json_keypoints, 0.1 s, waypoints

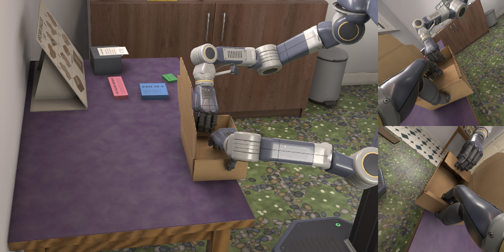R 559 -104 33, 1 0 -100, 7 100 1, 3, tips 16 34 124, 24 52 125, 4 53 124, -13 54 121, -28 53 110. L 560 111 71, -2 -36 -93, 0 93 -36, 59, tips 15 -10 125, 21 -84 126, 5 -84 125, -12 -84 122, -28 -85 110. Base. Camera 968 1250 876, -21 -83 -51, -98 21 7
{"right": {"points": [557.6, -104.5, 153.0, 558.5, -115.6, 33.0, 560.1, -92.2, 33.1], "thumb": [15.9, 34.0, 123.9], "index": [23.7, 51.8, 124.8], "middle": [4.0, 53.0, 124.4], "ring": [-12.7, 53.8, 120.7], "little": [-27.6, 53.3, 109.8]}, "left": {"points": [562.1, 154.6, 182.4, 559.7, 147.8, 56.3, 559.9, 74.3, 84.9], "thumb": [15.0, -10.0, 124.5], "index": [21.3, -83.9, 125.7], "middle": [4.6, -83.9, 125.1], "ring": [-12.2, -83.6, 121.5], "little": [-27.7, -85.5, 109.6]}, "base": [0.0, 0.0, 0.000]}

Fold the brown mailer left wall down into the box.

{"right": {"points": [558.4, -105.8, 139.9, 557.7, -115.3, 19.9, 559.2, -95.3, 20.0], "thumb": [19.2, 64.6, 110.2], "index": [20.1, 38.2, 118.6], "middle": [4.5, 46.3, 121.6], "ring": [-11.9, 51.0, 119.9], "little": [-27.2, 50.4, 108.9]}, "left": {"points": [568.8, 140.5, 162.3, 566.2, 147.2, 37.4, 565.9, 78.8, 53.6], "thumb": [15.0, -15.9, 124.5], "index": [20.8, -76.8, 125.7], "middle": [3.6, -83.9, 125.5], "ring": [-12.2, -76.0, 121.5], "little": [-27.7, -79.3, 109.5]}, "base": [0.1, 0.1, 0.000]}
